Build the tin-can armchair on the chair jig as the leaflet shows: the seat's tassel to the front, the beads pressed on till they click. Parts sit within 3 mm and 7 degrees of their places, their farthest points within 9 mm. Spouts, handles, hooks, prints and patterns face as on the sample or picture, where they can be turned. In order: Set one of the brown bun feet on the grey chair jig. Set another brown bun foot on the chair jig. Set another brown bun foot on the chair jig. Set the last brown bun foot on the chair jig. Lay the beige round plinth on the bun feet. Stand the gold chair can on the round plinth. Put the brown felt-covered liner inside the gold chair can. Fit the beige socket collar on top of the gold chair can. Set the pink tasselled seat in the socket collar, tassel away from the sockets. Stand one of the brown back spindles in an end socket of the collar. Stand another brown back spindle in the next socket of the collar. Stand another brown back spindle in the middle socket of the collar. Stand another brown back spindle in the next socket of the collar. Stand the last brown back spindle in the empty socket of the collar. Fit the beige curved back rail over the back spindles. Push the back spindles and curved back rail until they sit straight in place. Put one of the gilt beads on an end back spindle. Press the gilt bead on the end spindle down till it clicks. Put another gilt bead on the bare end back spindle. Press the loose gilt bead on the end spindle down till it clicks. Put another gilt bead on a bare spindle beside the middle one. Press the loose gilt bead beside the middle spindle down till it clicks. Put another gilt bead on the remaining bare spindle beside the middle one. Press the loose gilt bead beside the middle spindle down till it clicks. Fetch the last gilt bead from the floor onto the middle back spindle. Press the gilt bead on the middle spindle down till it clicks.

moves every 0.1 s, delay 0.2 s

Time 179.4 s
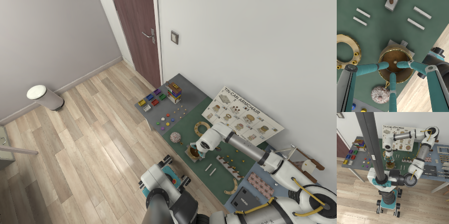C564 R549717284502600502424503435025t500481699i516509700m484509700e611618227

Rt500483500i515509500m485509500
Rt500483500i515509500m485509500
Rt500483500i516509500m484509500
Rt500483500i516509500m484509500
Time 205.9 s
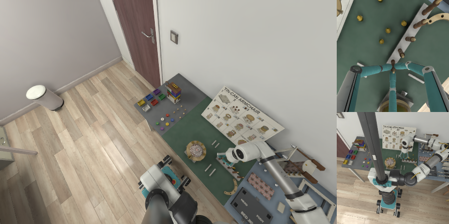C564 R591726270500600500427500432007t500491699i509505699m490505699e622637189

R495466502
R490455505499500499500
R480449510498500499500
R470450515498500499500e492472525
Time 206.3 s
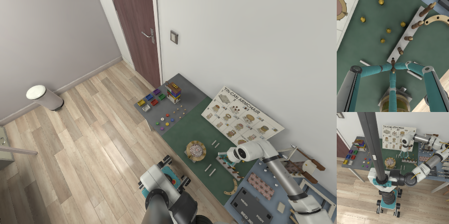C564 R591719271500600500427500432007t500491699i509505699m490505699e621635188

R460455520498500499500e490470534
R453460523498500499500e487469541
R448467526498500499500
R445472528499500499500
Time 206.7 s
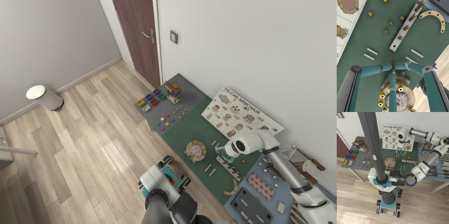C564 R580702276502600498427500432007t500491699i509505699m490505699e619626196

R443476528499500499500
R442479528499500499500i491497497m508497497
R442483528499500499500
R444489528499500499500e470483549
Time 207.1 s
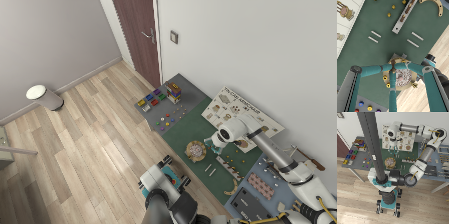C564 R562693286503600496427500432007t500491699i509505699m490505699e613616214

R451501524499500499500
R460514519
R475520512499500500500
R489519505
